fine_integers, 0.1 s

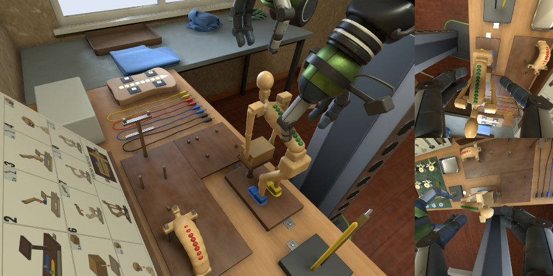R 408 22 393, 2 20 -98, 10 -98 -19, 59, tips 0 -39 145, 12 38 146, -12 38 146. L 381 159 288, -10 -16 -98, 99 11 -11, 57, tips 0 37 145, 12 -37 146, -12 -37 146. Base. Camera 669 382 558, -30 -66 -69, -92 40 2
40820,2207,39287,-29415,-1408,-376,5923,0,-3859,14508,1152,3773,14608,-1151,3776,14632,38057,15918,28800,20515,23180,-2850,5702,0,3737,14508,1152,-3698,14617,-1151,-3651,14616,0,0,0

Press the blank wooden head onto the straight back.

42520,1859,42213,-29199,-1202,-520,5962,0,-3923,14492,1152,3760,14614,-1151,3885,14628,38933,17044,32523,20413,23271,-2867,5739,0,3777,14544,1151,-3658,14697,-1152,-3691,14620,11,4,1
